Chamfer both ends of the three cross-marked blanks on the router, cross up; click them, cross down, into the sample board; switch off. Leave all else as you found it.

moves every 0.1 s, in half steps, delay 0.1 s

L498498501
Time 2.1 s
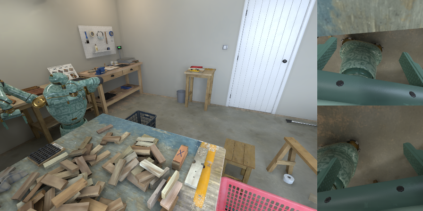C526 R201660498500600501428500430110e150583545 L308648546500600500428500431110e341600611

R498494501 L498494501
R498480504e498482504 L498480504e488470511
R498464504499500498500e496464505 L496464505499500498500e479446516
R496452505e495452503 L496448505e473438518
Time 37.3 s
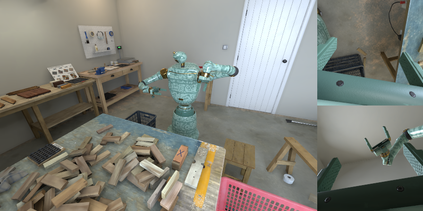C526 R508632592588500452548500588110e441639688 L588617551476596487430474433110e668583581

B525507500
B526508500
B526508500
B527508500
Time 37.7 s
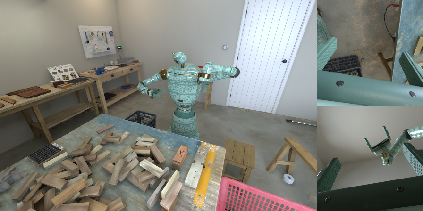C526 R506632582588500452548500588110e439639677 L586617540476596487430474433110e666583571

B527508500
B528508500
B528508500
B528508500
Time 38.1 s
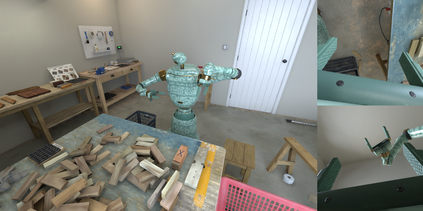C526 R503632570588500452548500588110e436639665 L584617528476596487430474433110e663583559

B528508500
B527508500
B527508500
B527508500
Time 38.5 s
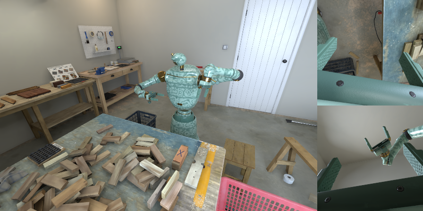C526 R501632557588500452548500588110e434639653 L581617516476596487430474433110e660583547

B527508500
B527508500
B526507500
B525507500
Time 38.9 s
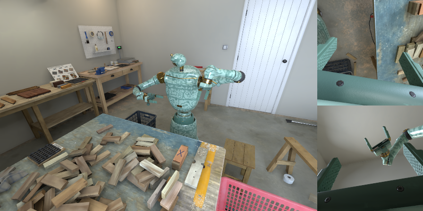C526 R498632546588500452548500588110e431639641 L579617504476596487430474433110e658583535

B525507500
B524507500
B523507500
B522506500
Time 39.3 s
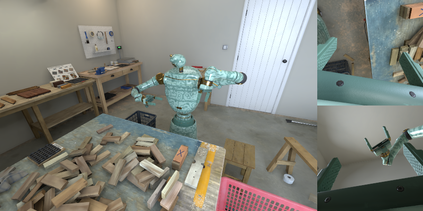C526 R496632535588500452548500588110e429639631 L576617493476596487430474433110e656583524

B521506500
B520506500
B519506500
B517505500
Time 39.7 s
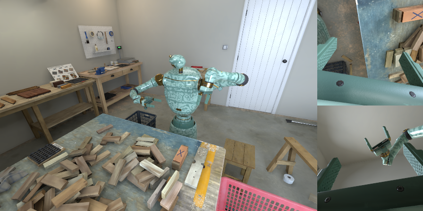C526 R494632526588500452548500588110e427639622 L574617484476596487430474433110e654583515

B516504500
B515504500
B513504500
B512504500
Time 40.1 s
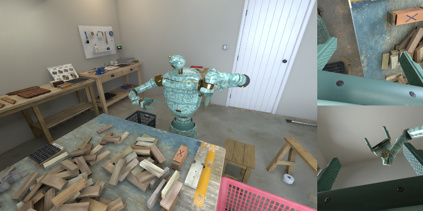C526 R492632519588500452548500588110e425639614 L573617477476596487430474433110e652583508

B510503500
B509502500
B507502500
B506502500
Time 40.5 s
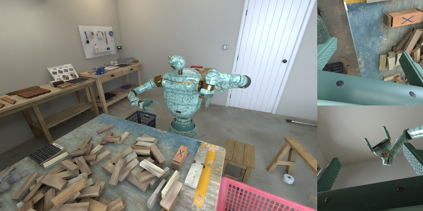C526 R492632514588500452548500588110e424639610 L572617472476596487430474433110e651583503

B504501500
B502501500
hold
hold
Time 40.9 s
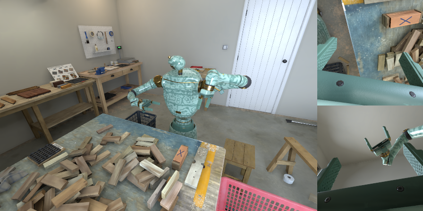C526 R491632512588500452548500588110e424639608 L571617471476596487430474433110e651583501

hold
hold
R501498502500500500462 L496522512498512497500
R501498502 L489548524494526492500
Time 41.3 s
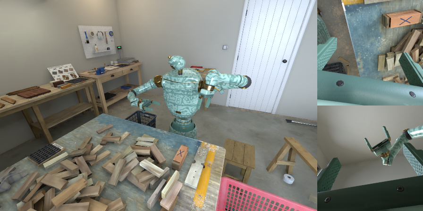C526 R491632512588500452548500588107e424639608 L571618471476596487430474434110e651583501

L485574534492540488500
L480592545491550487500
L480604552492558484500
L478608553492560484500
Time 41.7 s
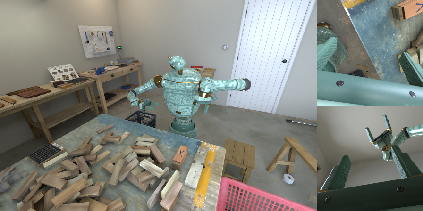C526 R491632512588500452548500588072e424639608 L567635479482598488410479461110e649587498

L478608553493560483500
L478610553494560484500
L478610551494558487500
L479612548492554488500
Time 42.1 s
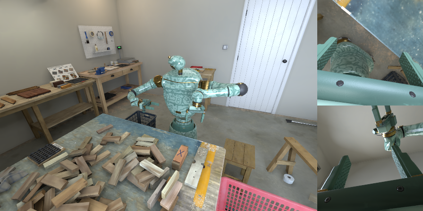C526 R491632512588500452548500588072e424639608 L562659490489599490401490505110e641593491

L478612543487550492500e436544466
L480614538484544494500
L483616528478534500500
L485618517471522507500
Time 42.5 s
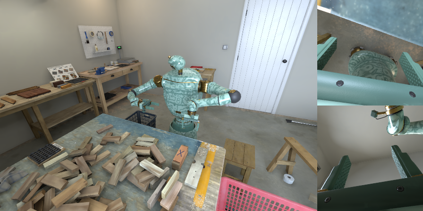C526 R491632512588500452548500588072e424639608 L558683499492598484408499540110e628603483

L487614506465512516500
L490606499461504521500e487620513
L493584497467500519500e504610524
L496556498477498516500e512584525
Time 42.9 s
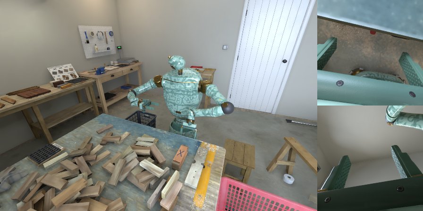C526 R491632512588500452548500588072e424639608 L555707500480590462412501548110e620624482

L499528498487498509500e511546517
hold
hold
hold
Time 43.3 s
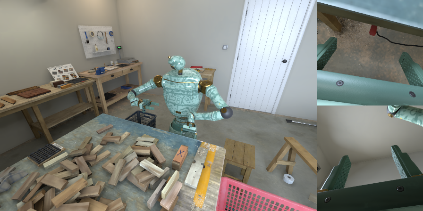C526 R491632512588500452548500588072e424639608 L555713500476586455412500547110e621636486

L497512492487500506460
L493524486477500513460e503544519
L488530482472500516460e510558529
L487530477471498517460e511558534
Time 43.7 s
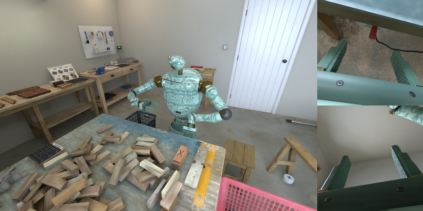C526 R491632512588500452548500588072e424639608 L553716498472579446412500547070e622640488

L487522477476500514465e509546528
L487514477481500511500e502528518
R500500500 L487508477486500507500
L488502479490500507500
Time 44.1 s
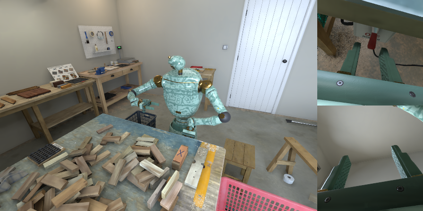C526 R491632512588500452548500588072e424639608 L550720493465567434412500547033e623650493

L494502487495500503500
L498500494498500501478
L499500498
hold
